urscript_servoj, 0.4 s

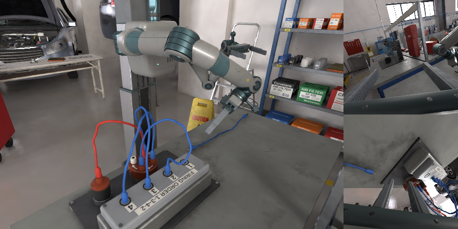R joints 97 17 -123 83 99 -107 42, 585 -270 147, -32 -66 -68, 41 -74 53, 40. L joints 13 31 19 144 -119 68 -4, 553 271 378, 85 -52 -7, -52 -85 -10, 128. Torso joints 733. Base. Camera 913 -937 573, -55 71 -44, 79 62 1
servoj([1.7001, 0.3011, -2.1524, 1.4403, 1.7249, -1.8754, 0.7335]) # right
rq_move(175) # right
servoj([0.2197, 0.5452, 0.3396, 2.5179, -2.0688, 1.1795, -0.0727]) # left
rq_move(0) # left
set_torso([0.733])
set_base([0.000, 0.000, 0.0000])

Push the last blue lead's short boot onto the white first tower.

servoj([1.6450, 0.2831, -2.1118, 1.6664, 1.6917, -1.8302, 0.4569]) # right
rq_move(167) # right
servoj([0.2118, 0.5415, 0.3397, 2.5158, -2.0694, 1.1739, -0.0810]) # left
set_torso([0.736])
set_base([0.000, 0.000, 0.0002])
